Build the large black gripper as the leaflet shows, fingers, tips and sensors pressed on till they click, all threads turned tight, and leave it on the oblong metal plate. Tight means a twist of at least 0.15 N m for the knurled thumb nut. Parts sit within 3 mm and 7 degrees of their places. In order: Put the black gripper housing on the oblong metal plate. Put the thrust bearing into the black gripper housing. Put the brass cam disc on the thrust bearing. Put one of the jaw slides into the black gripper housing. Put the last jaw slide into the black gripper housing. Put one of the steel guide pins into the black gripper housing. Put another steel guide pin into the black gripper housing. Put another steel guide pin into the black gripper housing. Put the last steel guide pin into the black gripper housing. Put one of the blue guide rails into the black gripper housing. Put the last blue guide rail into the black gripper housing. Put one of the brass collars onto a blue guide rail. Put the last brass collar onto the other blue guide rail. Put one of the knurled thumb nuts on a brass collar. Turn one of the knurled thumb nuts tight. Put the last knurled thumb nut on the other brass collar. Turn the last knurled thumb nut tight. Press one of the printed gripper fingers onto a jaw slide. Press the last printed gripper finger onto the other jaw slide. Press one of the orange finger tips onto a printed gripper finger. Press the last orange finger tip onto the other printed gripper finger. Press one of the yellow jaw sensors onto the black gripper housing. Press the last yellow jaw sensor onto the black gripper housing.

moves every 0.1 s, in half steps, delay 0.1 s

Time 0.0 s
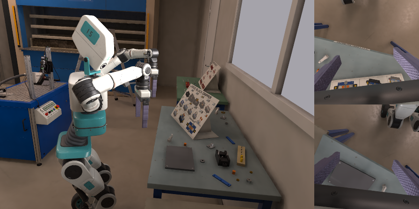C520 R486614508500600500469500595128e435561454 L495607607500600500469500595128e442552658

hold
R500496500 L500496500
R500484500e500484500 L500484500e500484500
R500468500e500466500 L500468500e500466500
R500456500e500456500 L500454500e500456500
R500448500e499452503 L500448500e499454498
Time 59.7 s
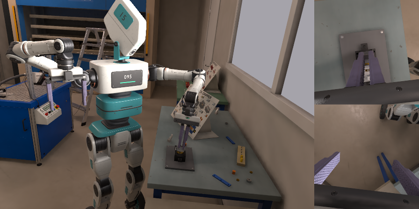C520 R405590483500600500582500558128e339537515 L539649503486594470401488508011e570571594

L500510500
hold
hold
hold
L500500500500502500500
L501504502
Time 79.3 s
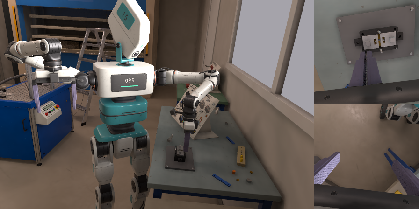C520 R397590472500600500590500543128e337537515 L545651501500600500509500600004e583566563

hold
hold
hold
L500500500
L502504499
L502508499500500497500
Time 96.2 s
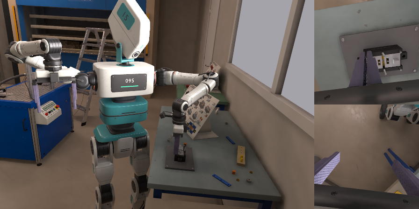C520 R397590472500600500590500543128e337537515 L533655502501600500509500600003e580567556

hold
L500500500500500500510
hold
hold
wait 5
L500480500
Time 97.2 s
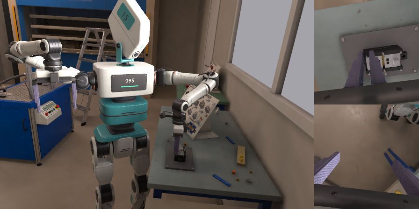C520 R397590472500600500590500543128e337537515 L533655502501600500509500600013e580567556

L503464498500502500521
L518462488500508500500
L538470474500516500500
L566482458500528500500
L588496443500538500500
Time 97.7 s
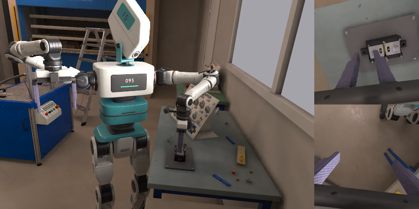C520 R397590472500600500590500543128e337537515 L541647496501600500521500598034e581565558

L597502438500544500500e496506488
L600502436500544500500e491504479
L600510436499544498500
L600524436499544498500
L597546438499542498500
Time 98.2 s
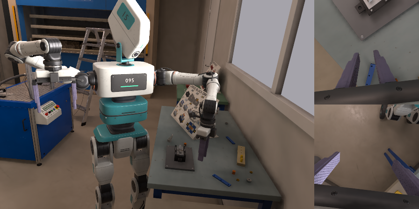C520 R397590472500600500590500543128e337537515 L568649479499600501559500581034e578568552

L591566440499540498500
L574566451498534497500
L555550463498526497500
L532528479498514497500
L511512491
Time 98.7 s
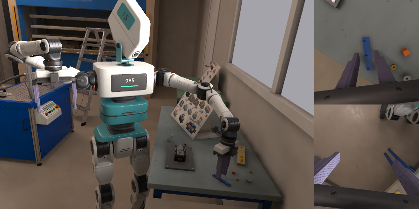C520 R397590472500600500590500543128e337537515 L586663468499600500578500562034e569579539

hold
hold
L500508500
L500516500
L500522500500502500500
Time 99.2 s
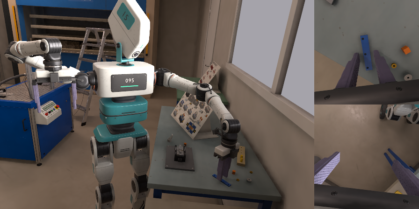C520 R397590472500600500590500543128e337537515 L586665467500600500578500562034e568580539

L500520500
L500512500
hold
L500500500
L500500500500500500465
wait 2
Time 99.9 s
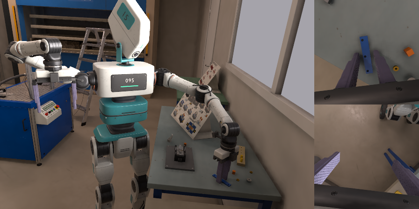C520 R397590472500600500590500543128e337537515 L586668467500600500579500561034e568582538

hold
hold
hold
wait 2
L497478502
L491456507500504500500
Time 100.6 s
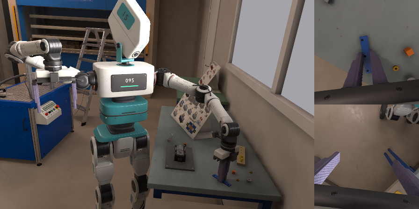C520 R397590472500600500590500543128e337537515 L586666467500600500579500561017e568581539

L472438525500512500500
L451426541500520500500
L437424556501526502500
L420434569502534503500e534452562
L408452581504538502500
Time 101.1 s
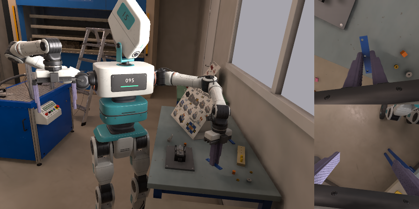C520 R397590472500600500590500543128e337537515 L572648480501600499590500544017e579568554

L405476583503540500500
L404494582501540502500
L404500582502540503500
L406502581504540502500
L407502576503538500500e505492516
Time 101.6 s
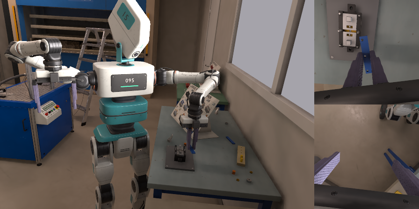C520 R397590472500600500590500543128e337537515 L546645502501600499600499507017e584566566

L425508563501532502500
L454520539502520503500
L478526517502508503500
L492520506
L498510501
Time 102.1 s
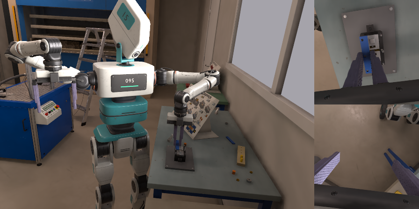C520 R397590472500600500590500543128e337537515 L535649512500600500600500491017e584566567

hold
hold
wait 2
L499504498500502500500
L499506498
L499508498
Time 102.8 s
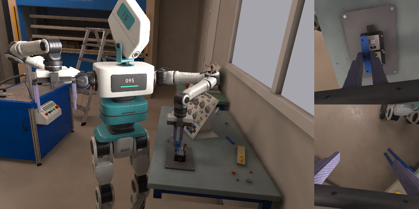C520 R397590472500600500590500543128e337537515 L535650512500600500600500491017e584567566

L500510500
L500510500
L500510500
L500510500
L500510500
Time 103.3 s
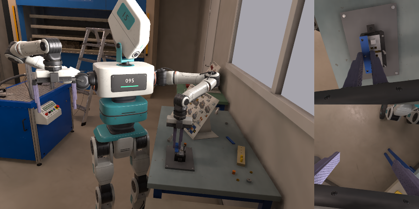C520 R397590472500600500590500543128e337537515 L535652512500600500600500490017e584568566

L500510500
L500508500
L500508500
L500508500
hold
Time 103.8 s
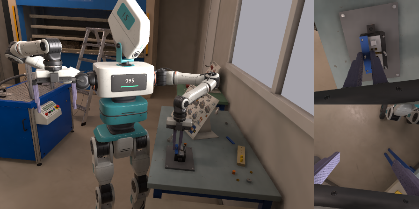C520 R397590472500600500590500543128e337537515 L535655512500600500600500490017e584569565

hold
hold
hold
L500500500500500500510
L500500500500500500507
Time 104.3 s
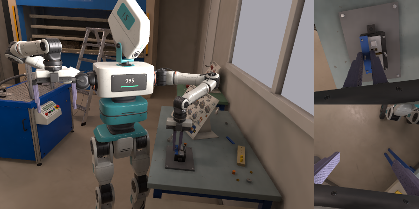C520 R397590472500600500590500543128e337537515 L535655512500600500600500490017e584569565

hold
hold
hold
hold
hold
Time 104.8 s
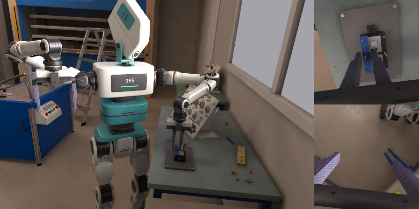C520 R397590472500600500590500543128e337537515 L535655512500600500600500490024e584569565

hold
L500484500
L500466500
L501448502500498500500
L508442504500492500510
L529456518500472500500e507476538
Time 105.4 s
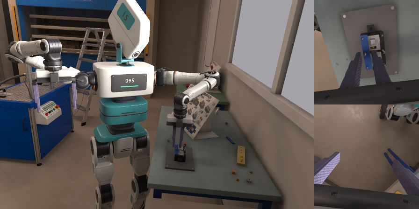C520 R397590472500600500590500543128e337537515 L535647512500600499600500492024e585566568

L552478533500446500500
L569494545500428500500
L580500549502418499500
L584500551502414499500
L582500552500414500500
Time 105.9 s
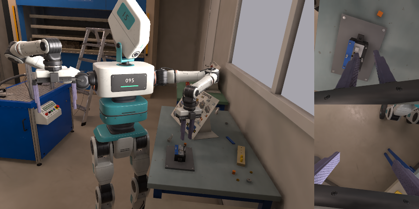C520 R397590472500600500590500543128e337537515 L552642522500600500587500550034e588567590

L582500552500414500500
L582500552502414499500
L582500552502414499500
L582500552500414500500
L584500551500414500500
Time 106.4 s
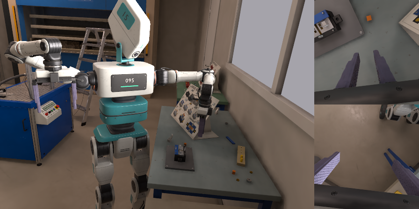C520 R397590472500600500590500543128e337537515 L575642536500600500521500598034e585572613

L582500552502414499500
L581502550502414499500
L583500549500414500500
L582500552500414500500
L582504552502414499500
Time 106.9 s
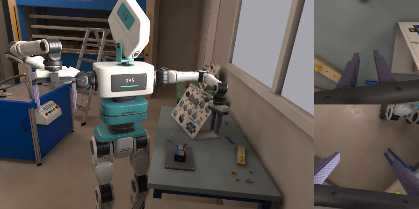C520 R397590472500600500590500543128e337537515 L598642550499600500442500581034e580575624

L582518552502414499500e490510516
L582536552502414499500e492510509
L584564551502414499500e497504500
L581584548500416497500e501500492
L565578540500432497500
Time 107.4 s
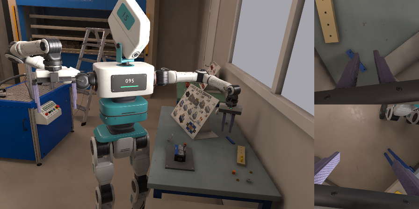C520 R397590472500600500590500543128e337537515 L621653564499600501401499512034e580576625

L545556528500452497500
L524530514499476498500
hold
L502500499500500497500
hold
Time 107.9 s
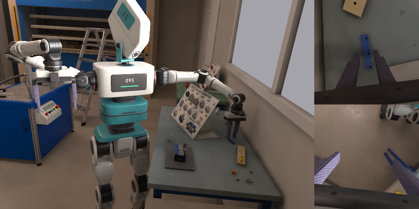C520 R397590472500600500590500543128e337537515 L629663570499600500402499481034e581576623

L499500498
hold
L500508500
L500518500
L497522500
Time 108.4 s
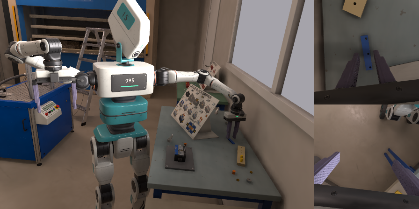C520 R397590472500600500590500543128e337537515 L629665569500600500402500481034e581576623

L498518501
L500512500
L500504500
hold
L500498500498500501466
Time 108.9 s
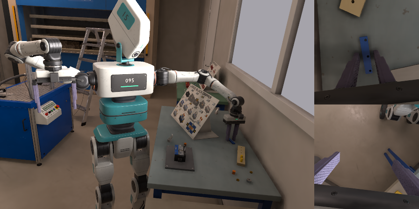C520 R397590472500600500590500543128e337537515 L629668569500600500402500481034e581576622

hold
hold
hold
hold
hold
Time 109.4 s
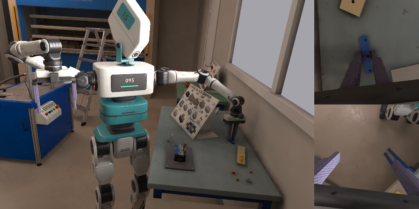C520 R397590472500600500590500543128e337537515 L629668569499600500402499481017e581576622

hold
hold
L498476497500504500500
L491448492500512500500
L468420479502538499500
L444406462500564500500
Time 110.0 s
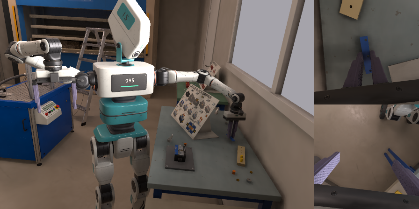C520 R397590472500600500590500543128e337537515 L626657567500600500400500495017e580576625

L431420452501578502500
L426446449501586502500
L424474446501590502500
L424494446501590502500
L424500446501588502500
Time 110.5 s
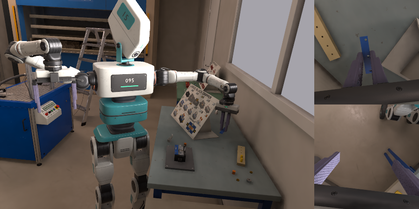C520 R397590472500600500590500543128e337537515 L604644552501600500434500575017e580575624

L424500446501588502500
L424500446500588503500
L424500446500588503500
L425500447498588501500e517488453
Re500498500 L426500446500586500500e517482448
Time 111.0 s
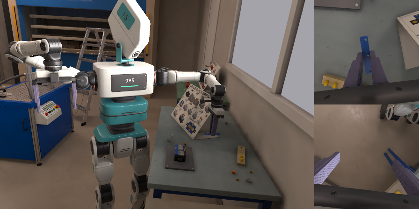C520 R397590472500600500590500543128e337537515 L585644539500600500504500600017e585573614

L425502447500586500500e514478438
L426500446500588500500e514482438
L425500447500588503500
L425500447500588503500
L424498446498588501500
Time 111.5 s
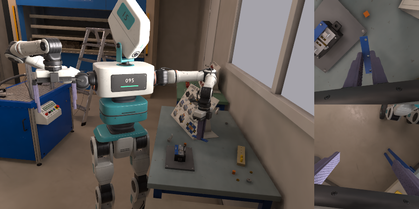C520 R397590472500600500590500543128e337537515 L562645523500600500582500557017e588568595

L424500446500588500500
L428500448500586500500e493484414
L433502451498578501500e488486420
L453514466498554501500e492496448
L476526483500528500500
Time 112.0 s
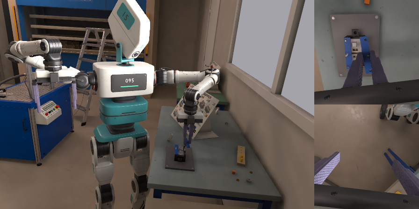C520 R397590472500600500590500543128e337537515 L546646512501600501600499496017e586565573

L492522493498512501500
L499512498
hold
hold
hold
L500500500
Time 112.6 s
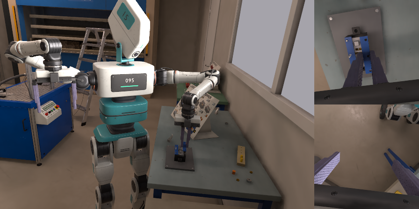C520 R397590472500600500590500543128e337537515 L545649511500600500600500491017e586566572

L501504502500498500500
L500508503
L498508501
L500508500
L502510499
L500510500
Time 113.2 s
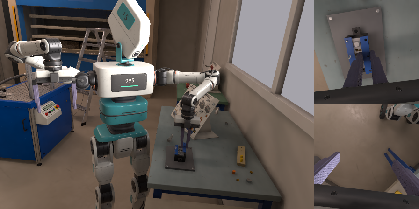C520 R397590472500600500590500543128e337537515 L545651511500600500600500491017e586567572

L500510500
L500510500
L500510500
L500510500
L500510500
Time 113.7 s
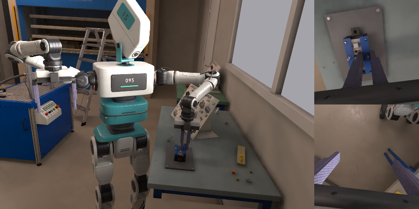C520 R397590472500600500590500543128e337537515 L545654511500600500600500491017e586568571

L500506500
hold
hold
hold
L500502500500500500510
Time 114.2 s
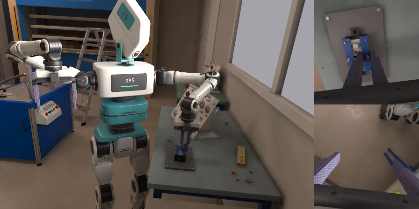C520 R397590472500600500590500543128e337537515 L545655511500600500600500491017e586569571

L500502500500500500507
L500500500
hold
hold
hold
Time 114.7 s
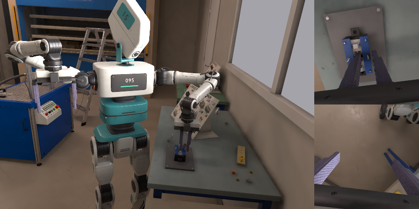C520 R397590472500600500590500543128e337537515 L545655511500600500600500491024e586569571

hold
hold
L500480500
L500458500500500500506
L505442496500498500500
L517440489500494500500
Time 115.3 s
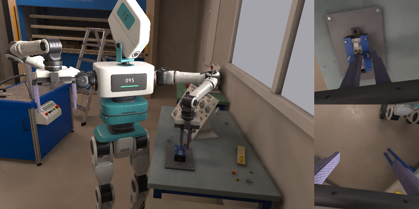C520 R397590472500600500590500543128e337537515 L545647511500600500600500492030e586566572

L548460467497484500500
L577486446494472499500e501494504
L594500435492466499500e499500496
L600500430492464499500e496502483
L603500428492462499500e494504474
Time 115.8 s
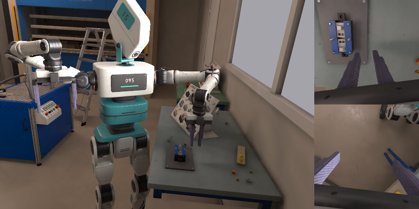C520 R397590472500600500590500543128e337537515 L563642498501600495599500514030e586565572

L605504426492462496500e490504462
L606522428491462495500
L605544429491462495500
L602566432492464493500
L597580433492466493500
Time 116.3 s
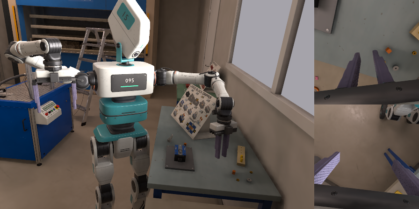C520 R397590472500600500590500543128e337537515 L594650477506599489586500551030e581570557

L582572445492472493500
L560554460495478494500
L534532475496488495500
hold
L503502498
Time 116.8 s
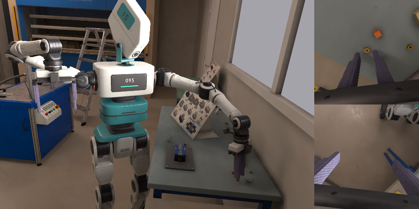C520 R397590472500600500590500543128e337537515 L607663468510599487576500564030e573580544

L502500499
hold
hold
L500508500
L501516502
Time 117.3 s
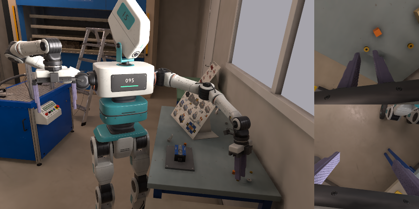C520 R397590472500600500590500543128e337537515 L607663467511599487577500564030e573580544

L501520502
L500520500
L500514500
hold
hold
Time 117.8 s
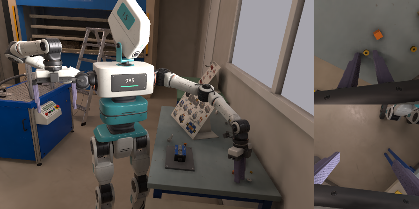C520 R397590472500600500590500543128e337537515 L608667468511599487577500564030e572582544

L500500500500500500470
hold
hold
hold
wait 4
L497476502500498500500
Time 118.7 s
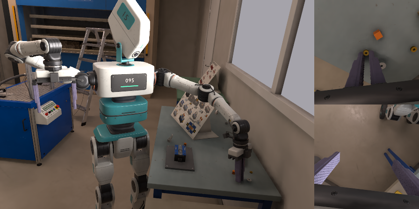C520 R397590472500600500590500543128e337537515 L608667468511599487577500564013e572582544

L491450505500496500500
L472432520500490500500
L449426536500482500500
L436426548500476500500e533438563
L418440561501468502500
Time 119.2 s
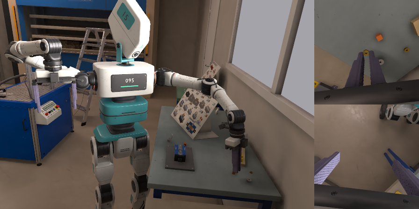C520 R397590472500600500590500543128e337537515 L598650474514598487568500574013e580569556

L400458570502462503500
L392478576502460503500
L390494580502460503500
L387502580502458503500
L389502579501458502500
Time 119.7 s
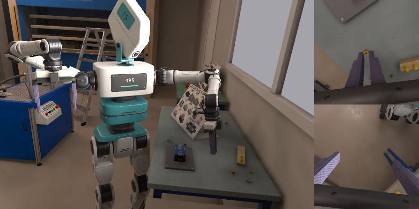C520 R397590472500600500590500543128e337537515 L572644493517598492540500592013e585563569

L392502576501460502500e498488501
L401506569502464503500
L431518548504474502500
L464526526504486502500
L486522511
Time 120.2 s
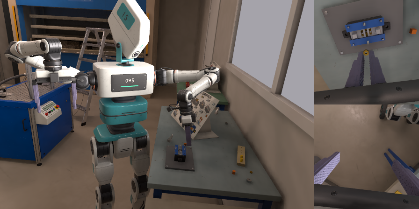C520 R397590472500600500590500543128e337537515 L549646510518598498510500599013e584563566

L497512502
hold
L499502498
hold
L500500500
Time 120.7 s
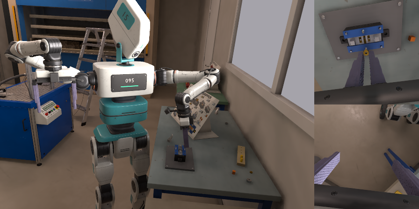C520 R397590472500600500590500543128e337537515 L548648510517598499509499600013e584563566

hold
L503504500499500498500
L503506500
L501508502
L500510500
L500510500
